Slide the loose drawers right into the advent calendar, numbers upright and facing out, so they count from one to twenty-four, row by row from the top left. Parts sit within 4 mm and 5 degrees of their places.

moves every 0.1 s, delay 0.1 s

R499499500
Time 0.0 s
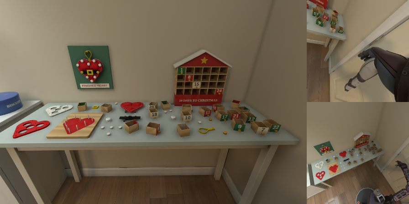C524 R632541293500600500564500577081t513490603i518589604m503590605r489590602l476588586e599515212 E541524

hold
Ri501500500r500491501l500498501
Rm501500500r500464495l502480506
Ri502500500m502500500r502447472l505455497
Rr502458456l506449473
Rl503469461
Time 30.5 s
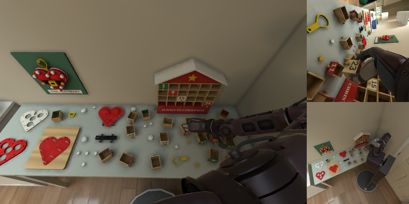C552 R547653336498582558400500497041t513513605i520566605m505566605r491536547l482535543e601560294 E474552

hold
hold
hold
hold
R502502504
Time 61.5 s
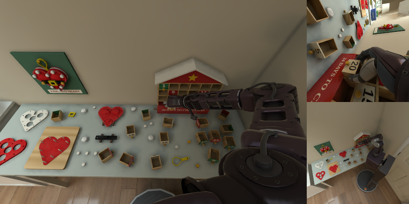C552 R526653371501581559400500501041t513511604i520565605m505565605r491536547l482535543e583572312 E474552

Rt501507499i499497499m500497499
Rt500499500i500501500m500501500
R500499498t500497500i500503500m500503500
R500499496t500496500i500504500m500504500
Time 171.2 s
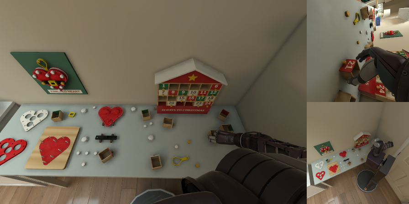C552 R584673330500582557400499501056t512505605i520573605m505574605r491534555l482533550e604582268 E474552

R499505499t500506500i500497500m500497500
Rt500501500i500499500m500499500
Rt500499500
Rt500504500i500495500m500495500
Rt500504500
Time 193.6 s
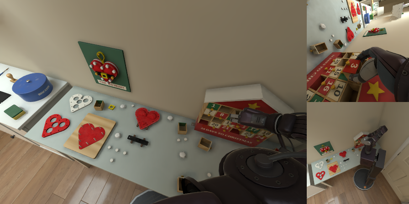C552 R588619326519582554405500533041t512513605i519566605m506566605r491535547l482535542e609528257 E474552

R500500506
R501500506
R501500506
R500499505
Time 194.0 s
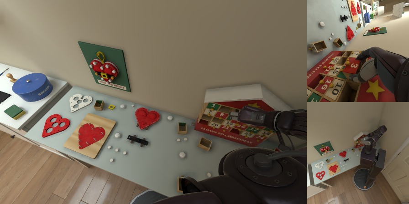C552 R589619328519582554405500533041t512513605i519566605m506566605r491535547l482535542e609529259 E474552

R500499505
R500499506i500491499m499491498r500501500
R501500506
R501500506
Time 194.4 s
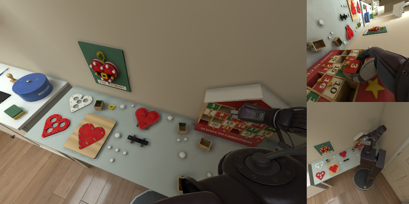C552 R589619330519582554405500533041t513513605i520566605m505566605r491535547l482535542e609529261 E474552

R501500506
R500500505
hold
hold
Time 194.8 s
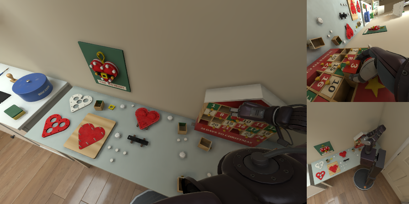C552 R590619332519582554405500533041t513513605i520566605m505566605r491536547l482535542e609529263 E474552

Rt501515497i500492499m499493498
Rt500506500i500497500m500497500
Rt500499500i500501500m500501500
R498500500t500497500i500503500m500503500
R497500498t500496500i500505500m500505500
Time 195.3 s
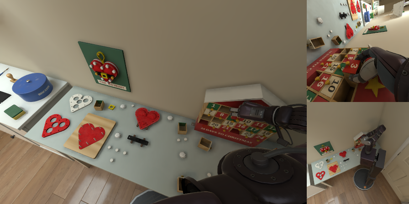C552 R590619333519582554405500533043t512511605i520567605m505567605r491536547l482535542e609529263 E474552

R496500494t500491500i500509500m500509500r500500501l500499501
R495499489502500499500t500493500i500506500m500507500r500498505l501498505
R494500485504500498500t500496500m500504500r500499504l500499503
R494500483507500498500r500498504l500500504
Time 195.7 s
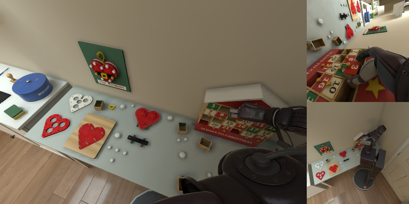C552 R589619330519581555406500533059t512504605i520575605m505575605r491535549l482534544e609529260 E474552

R496501484509500497500r500498503l500499503
R502501487510500496500r500499503l501499503
R508501491510500496500l501499502
R512501494510500496500
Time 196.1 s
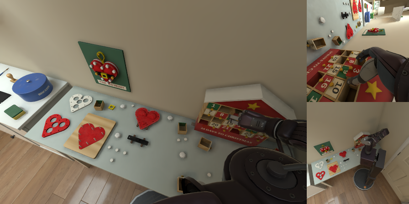C552 R589619325523573564406500533060t512503605i520575605m505576605r491533553l482533549e610536246 E474552

R513502497509500497500r500500501
R511501503506500498500
R507500509504500499500
R505500514r500501501
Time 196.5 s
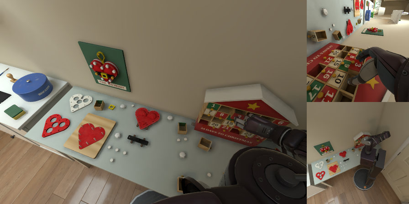C552 R594619323525564573406500533060t512503605i520575605m505576605r492533555l482532550e609542240 E474552

R503500515
R503500514
R502500511
R501499508500500499500
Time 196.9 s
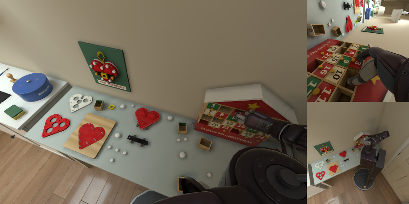C552 R596619329525563574406499533060t512503605i520575605m505576605r492534556l482532550e610543243 E474552

R500499505
R500499503
hold
hold
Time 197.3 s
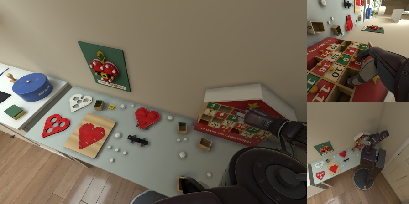C552 R597619331526563574405500533060t512503605i520575605m506575605r492534556l482532550e611543246 E474552

R494501490m499500500
R489502477500499500500
R484506465500494500500
R481511460499486500500
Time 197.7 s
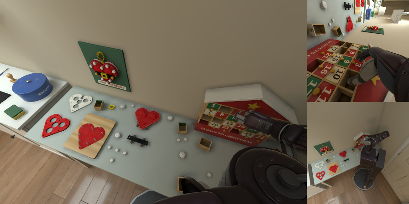C552 R595620326525562574405500532060t512503605i520575605m505576605r492534556l482532550e610543241 E474552

R480517461498478500500
R481521465497472500500
R481524470497469500500
R481526472496468500500
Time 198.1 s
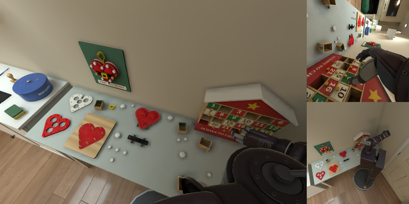C552 R588625312505563577400501506060t512503605i520575605m505576605r492534556l482532550e610539243 E474552

R481526475496467500500
R482525478497468499500
R482524480497468499500
R482522482497469498500
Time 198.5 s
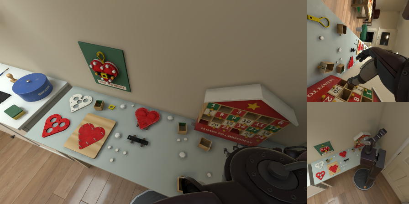C552 R580636300472566569407500463060t512503605i520575605m505576605r492534556l482532550e611542258 E474552

R483520485497469498500e493512550
R483518486498468498500e489511552
R482517487498469498500
R482515488498469497500
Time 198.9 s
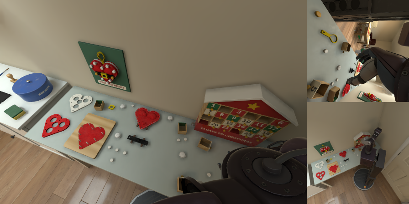C552 R573644293447569549432500427060t512503605i520575605m505576605r492534556l482532550e609547277 E474552

R482514489498469497500
R482513489499469497500
R481512490499469497500
R481511492499469497500
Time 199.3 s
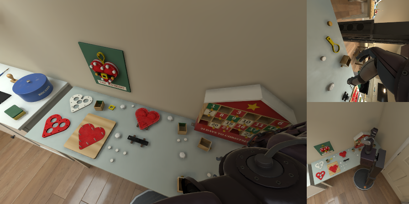C552 R566651287434572522469500405060t512503605i520575605m505576605r492534556l482532550e605553288 E474552

R481510493499469497500
R481509494500469497500e488517517
R481507495501469497500
R481506495501469497500
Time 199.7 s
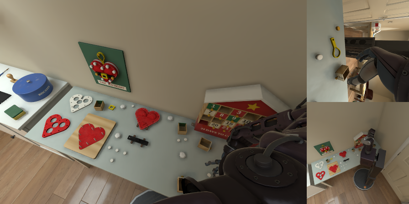C552 R558655283434574492512500401060t512503605i520575605m505576605r492534556l482532550e601559295 E474552

R480505497501468497500
R479505498501468497500
R478504499502469498500
R478503499502469498500
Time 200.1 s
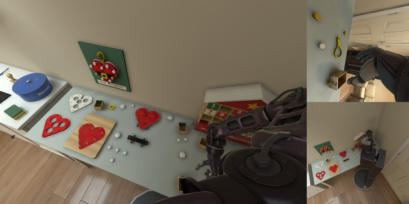C552 R551657280446577466553500415060t512503605i520575605m505576605r492534556l482532550e594566304 E474552

R477501501502469498500e466518527
R477500502502469498500e461515529
R477501502502469498500e459514527
R478502502502470498500e452510528
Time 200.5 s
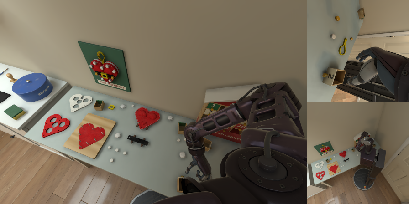C552 R543658280466579449584501446060t512503605i520575605m505576605r492534556l482532550e580573314 E474552

R481504501502473499500e450505526
R485505501502477499500e455504520
R489509501501485500500e468506511
R491511500501492500500e479509504
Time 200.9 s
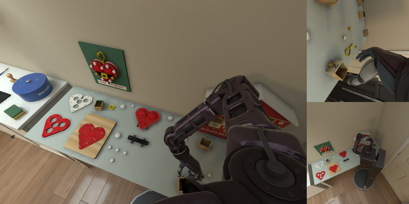C552 R537660281489581443598500481060t512503605i520575605m505576605r492534556l482532550e562576324 E474552

R495510500
R497508499
R499504499500500500500
hold
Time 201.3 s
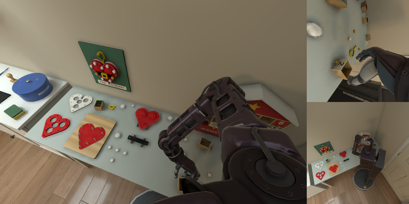C552 R534664281493582443599500488060t512503605i520575605m505576605r492534556l482532550e555579325 E474552

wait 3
R500500499
hold
R500500498
hold
hold
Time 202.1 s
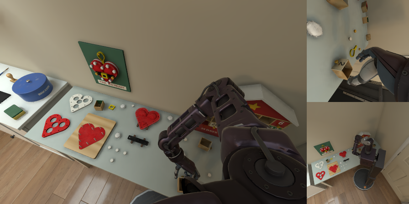C552 R534664281493582443599501488060t512503605i520575605m505576605r492534556l482532550e555580325 E474552

hold
R500509500
R500519499
R500524499
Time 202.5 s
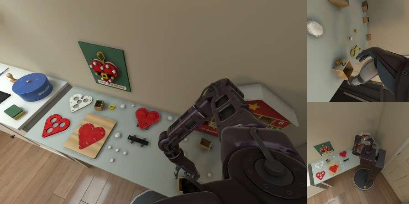C552 R535666281493582443599500488060t512503605i520575605m505576605r492534556l482532550e555580324 E474552

R500522499t500504500i500497500m500496500
R499516499
R499511499501500499500
R499505500t500504500i499497500m500498500r500500499
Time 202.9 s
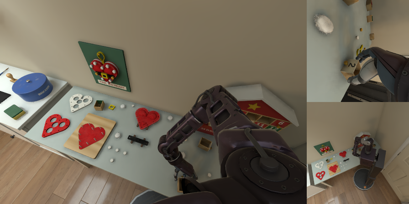C552 R535674280493582443599500488054t512506605i520573605m505572605r492534556l482532550e552586322 E474552

Rt500501500i500499500m501500500r500499500
R500500500500500500500t500505500i500497500m500497500r500500499
Rt500503500i500495500m500495500r500500501
Rt500503500i500495500r500501500
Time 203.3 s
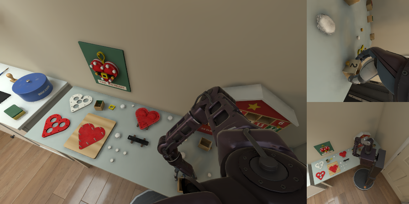C552 R535675281494582443599500488048t512509605i520570605m505570605r492534555l482532550e551587322 E474552

Rt500504500i500495500m500495500r500500501
R499499499t500501500i500499500m500499500
Rt501508499i500497500m500497499r500500499
Rt501515497i499494499m500494498r500500497l500500498
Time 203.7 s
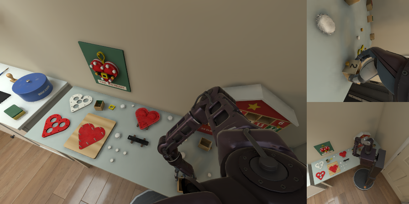C552 R535675281494582443599500488044t512510605i520566605m505567605r492534556l482532550e551587322 E474552

Rt501518497i499492499m500492498l501500498
Ri499491499r500500497l501500498
Rt501518497i499489499m500490498l501501498
Rr500500498
Rr500500498l500500498
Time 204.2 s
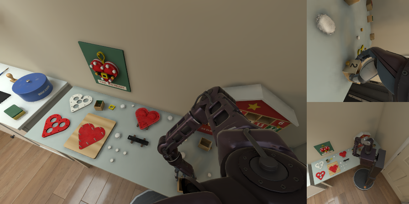C552 R535675281494582443599500488041t513512604i520566605m506566605r492534552l483533547e551587322 E474552

hold
Rt501519497r500500498l500500498
R500498499
R500489499r500500498
R502479499500501500500
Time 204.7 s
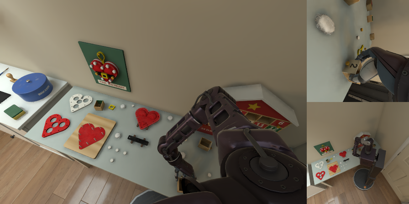C552 R535675280494582443599500488041t512512604i520565606m506566605r492534549l482533544e552587322 E474552

R504476499500510500500
R507480497500519500500
R509485497500526500500
R511488496500529500500
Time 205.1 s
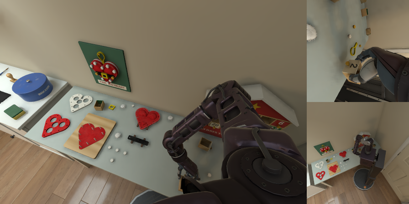C552 R537666280484582445596500472041t512512604i520565606m506566605r492534549l482533544e560581323 E474552

R512492496500530500500
R512495495500530500500
R512496496500529500500
R512496497500530500500
